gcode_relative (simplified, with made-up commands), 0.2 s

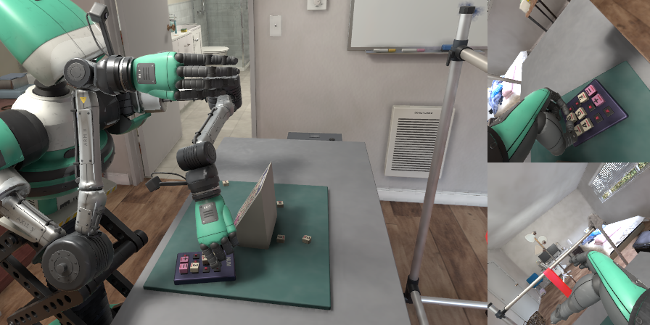R 498 8 440, 55 83 -13, 84 -53 15, 96, tips 15 -12 123, 21 106 124, 4 106 125, -13 107 122, -28 104 102. L 500 -30 43, 9 29 -95, -51 84 20, 5, tips 18 -33 106, 18 -60 109, 7 -44 65, -10 -42 57, -22 -42 52. Camera 837 -592 575, -39 81 -43, 91 42 -4

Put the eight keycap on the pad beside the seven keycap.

T2 G91 G1 X-0.1 Y-0.1 Z-2.9 A0.0 B0.0 C0.0 S0.0
